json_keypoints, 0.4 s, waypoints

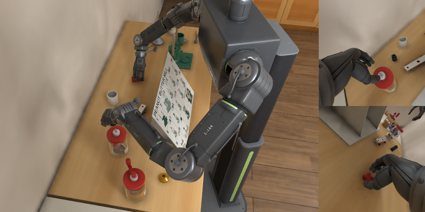R 313 -473 828, 0 0 -100, 28 96 0, 35, tips 13 16 105, 18 63 105, 3 64 106, -10 64 102, -23 66 92. L 479 -12 1022, -14 -21 -97, -82 58 -1, 37, tips 12 -15 105, 18 -64 105, 4 -64 105, -10 -64 102, -23 -66 92. Base. Camera 435 767 1972, -12 -65 -75, -99 17 0
{"right": {"points": [313.1, -473.5, 948.0, 305.8, -499.6, 827.9, 321.1, -446.5, 828.1], "thumb": [12.7, 15.7, 104.7], "index": [17.6, 63.2, 105.4], "middle": [3.4, 63.9, 105.7], "ring": [-10.1, 63.9, 102.1], "little": [-23.0, 65.8, 91.6]}, "left": {"points": [495.6, 13.5, 1138.2, 455.5, 4.2, 1022.0, 501.8, -28.6, 1022.5], "thumb": [12.3, -15.0, 104.6], "index": [17.7, -64.3, 105.4], "middle": [3.7, -64.3, 105.2], "ring": [-10.4, -64.0, 102.3], "little": [-23.2, -66.2, 91.9]}, "base": [0.0, 0.0, 0.000]}

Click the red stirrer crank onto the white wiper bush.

{"right": {"points": [314.2, -472.0, 938.0, 308.4, -492.3, 818.1, 319.7, -452.8, 817.9], "thumb": [12.8, 22.7, 104.7], "index": [17.6, 54.9, 105.5], "middle": [3.4, 55.5, 105.7], "ring": [-10.1, 57.2, 102.1], "little": [-23.0, 59.0, 91.6]}, "left": {"points": [495.4, 78.4, 1222.8, 423.3, 44.8, 1124.6, 488.4, -1.2, 1124.8], "thumb": [12.4, -2.8, 104.6], "index": [17.7, -75.3, 105.5], "middle": [3.7, -75.4, 105.4], "ring": [-10.4, -76.0, 102.3], "little": [-23.2, -77.0, 90.7]}, "base": [-0.1, 0.1, 0.000]}
